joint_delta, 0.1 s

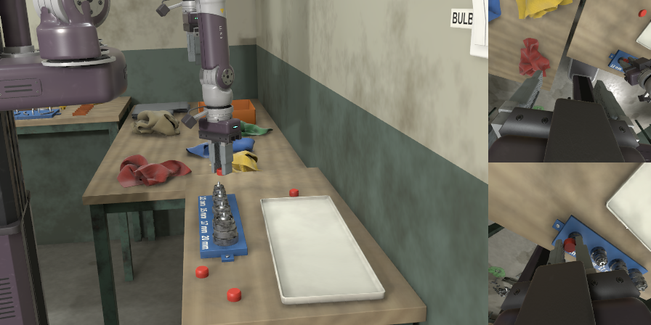R joints -33 67 0 110 0 3 -3, 359 4 90, 0 0 -100, 58 -81 0, 23. L joints 11 0 35 110 0 34 -11, 361 250 332, 0 0 -100, 0 -100 0, 94. Torso joints 917. Base. Camera 82 -1241 473, 25 93 -28, 96 -27 -4

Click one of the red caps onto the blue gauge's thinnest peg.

R516495518524488466496488 B500500500
